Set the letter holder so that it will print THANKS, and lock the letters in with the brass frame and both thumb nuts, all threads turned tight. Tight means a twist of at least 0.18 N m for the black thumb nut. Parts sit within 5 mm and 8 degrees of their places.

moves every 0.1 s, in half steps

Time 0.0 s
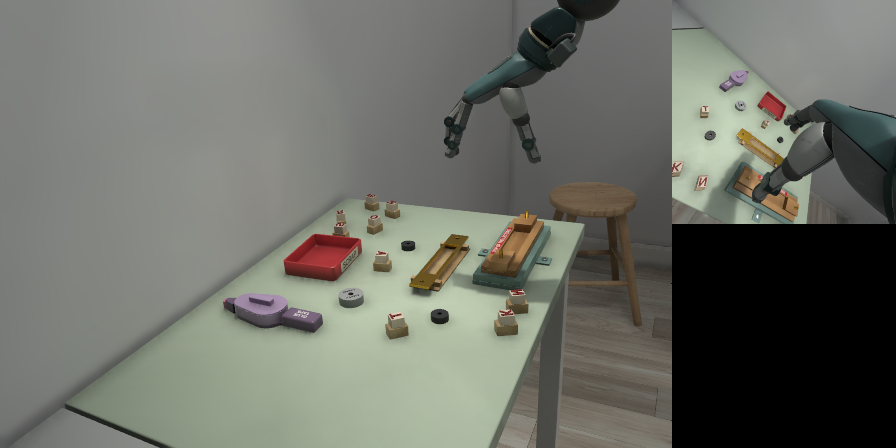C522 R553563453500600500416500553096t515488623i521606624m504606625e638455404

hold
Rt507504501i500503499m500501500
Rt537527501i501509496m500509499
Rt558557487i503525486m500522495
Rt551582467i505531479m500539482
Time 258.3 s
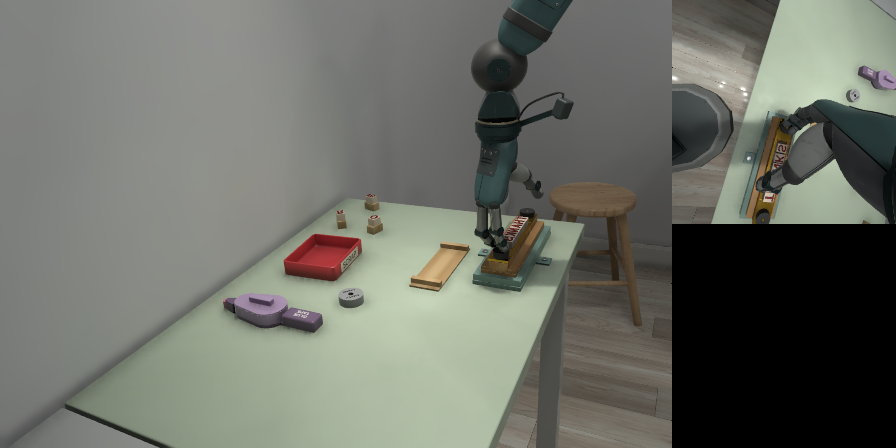C522 R567594465545580539439560448086t515497624i522600624m504596626e613466448

R482500519500386497500i500495501
R478500515500386500500
R476500510500386500500
R475500506500386500500
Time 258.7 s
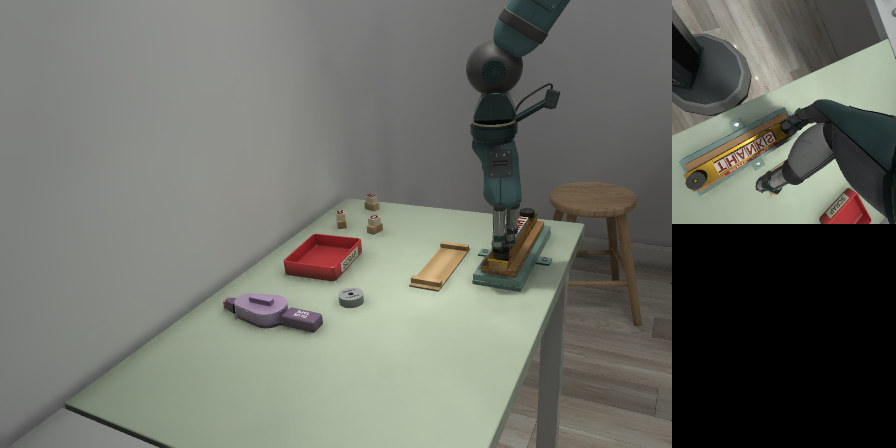C522 R560594469503580560497560420084t515497624i521596625m504596626e612467447

R473500499500386500500
R473500493500386500500
R474500489500384500500
R477500486500388500500
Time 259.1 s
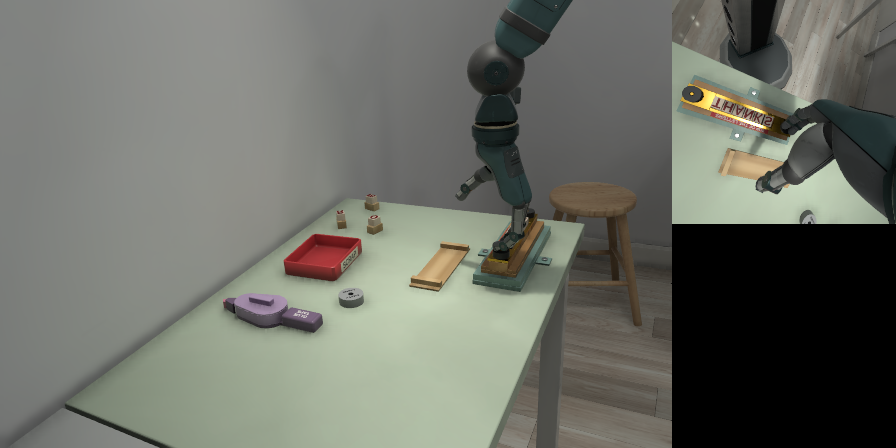C522 R553594467458580542557560444084t515497624i521596625m504596626e612467446

R484500485500410500500
R490500487500436500500
R496502493500466500500
R499508499
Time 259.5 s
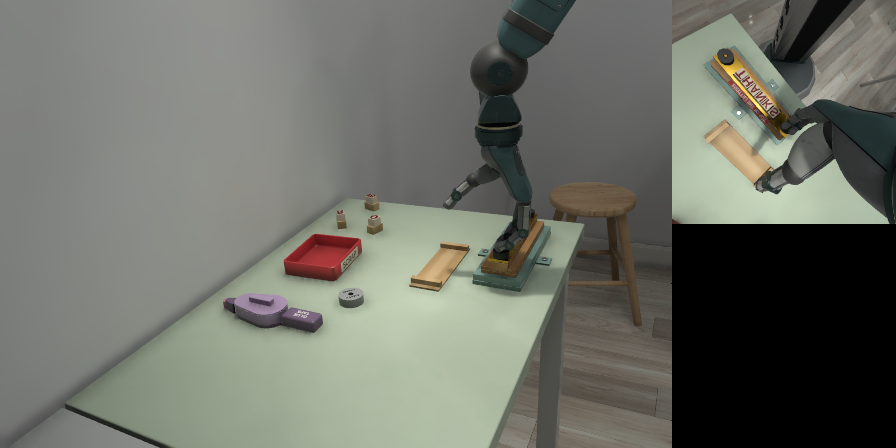C522 R551594464445580523574560470084t515497624i521596625m504596626e612466445

R500510500500498500500
R499512501
R497514503
R494518503i500502500m500501499
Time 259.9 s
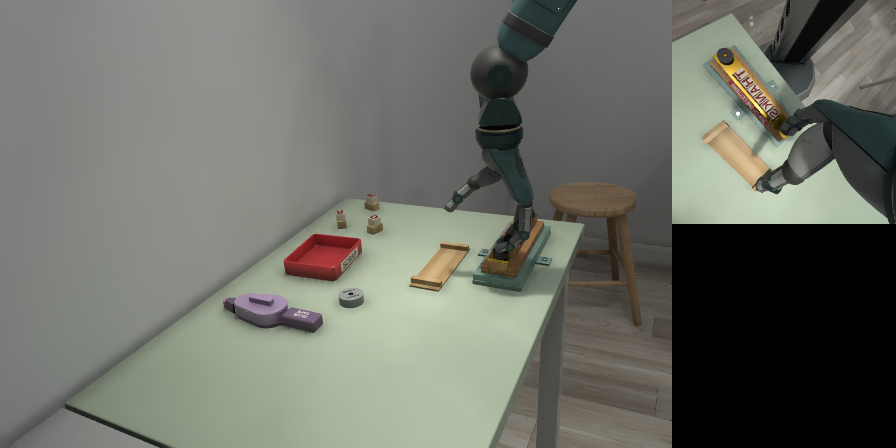C522 R551595464445581522575559470081t515497624i521593625m504594626e611467446

R494522503i500503500m500502499
R492526503i500505500m500503499
R490526504m500504500
Ri500509499
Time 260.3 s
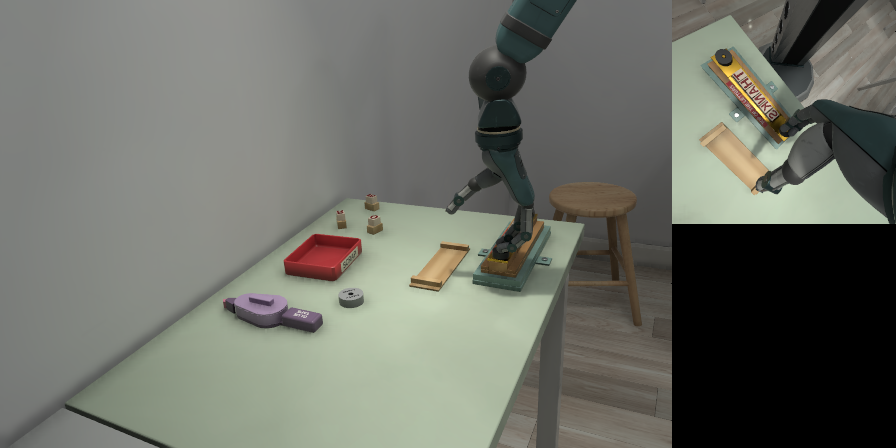C522 R552595463447582522576557470079t515497624i521589626m504593625e610468446

R489526506i500511499m500506501
R489526506502506507500i501512499
R495526511503532508500i501514499m500507501
R499526518503560508500i501515498m500508501
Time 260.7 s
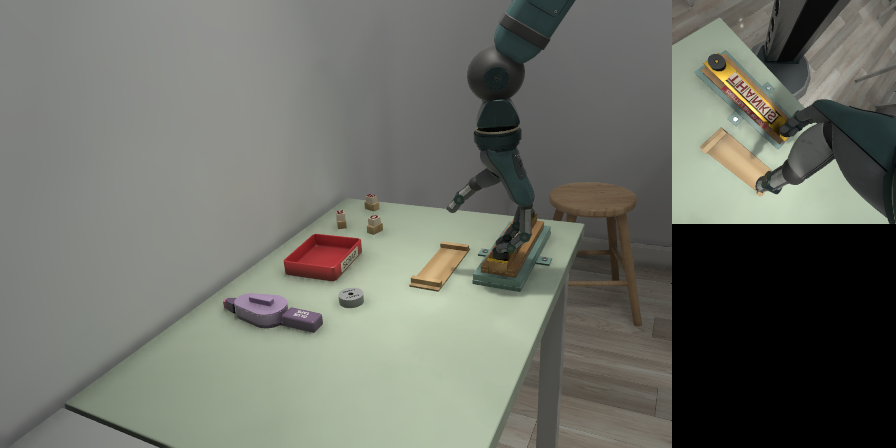C522 R552595464451582530571558459078t515497624i520588627m504593625e610468446

R503526523503574508500i501517497m500508501
R508526521502578507500i502520496m501508501
R510526521503580506500i502521495m501508501
R515526520503580506500i503522495m501508502
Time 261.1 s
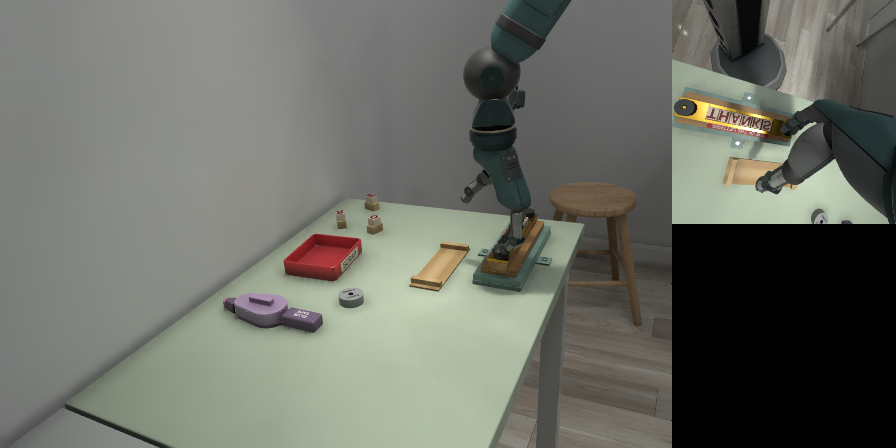C522 R556595468474581553539559429081t515497624i520590627m504596623e610468446

R520528517503578506500i503522494
R523528514502580504500i504523494
R524528512502580504500i504523493m501506504
R524530509500580503500i504523493m502505504
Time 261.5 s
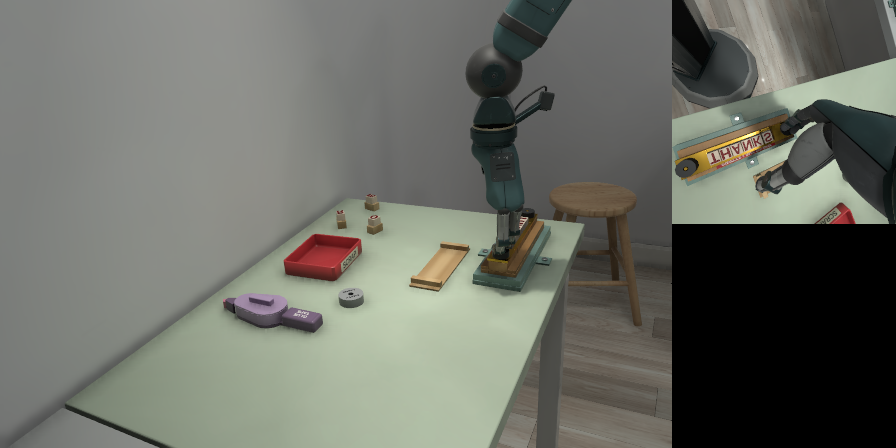C522 R560595468504580560495560420084t515497624i521593626m504599623e610468447

R526530508500580500500i503523493m502504505
R527532507500578500500m502503505
R528532502499580499500i501520494
R530534498498580496500m500502504
